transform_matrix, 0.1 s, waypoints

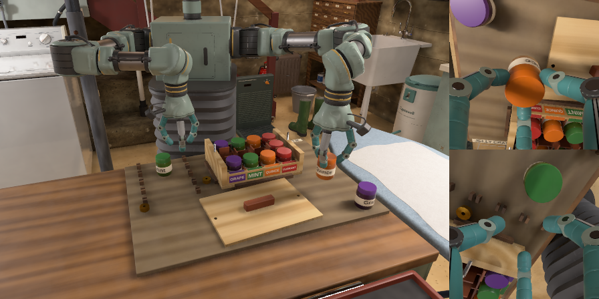R 421 0 109, 0 0 -100, -96 -27 0, 49, tips 0 -33 146, 29 16 146, -28 16 146. L 548 395 133, 0 0 -100, 86 -51 1, 39, tips 0 28 146, 23 -13 146, -24 -14 146. Base. Camera 1282 168 549, -88 -4 -47, -4 100 -1
right matrix: 0.272 -0.962 -0.002 0.421 -0.962 -0.272 0.002 0.000 -0.002 0.001 -1.000 0.109; gripper: 0.049; thumb: 0.000 -0.033 0.146; index: 0.029 0.016 0.146; middle: -0.028 0.016 0.146
left matrix: 0.508 0.861 0.004 0.548 0.861 -0.508 -0.004 0.395 -0.002 0.006 -1.000 0.133; gripper: 0.039; thumb: 0.000 0.028 0.146; index: 0.023 -0.013 0.146; middle: -0.024 -0.014 0.146
base: 0.000 0.000 0.000

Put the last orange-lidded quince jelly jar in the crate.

right matrix: 0.348 -0.937 0.000 0.442 -0.937 -0.348 0.001 -0.051 -0.001 0.000 -1.000 0.100; index: 0.028 0.016 0.146
left matrix: 0.681 0.732 0.003 0.499 0.732 -0.681 -0.005 0.348 -0.002 0.006 -1.000 0.156; gripper: 0.024; thumb: 0.000 0.020 0.142; index: 0.011 -0.007 0.141; middle: -0.011 -0.007 0.141
base: 0.000 0.000 -0.001
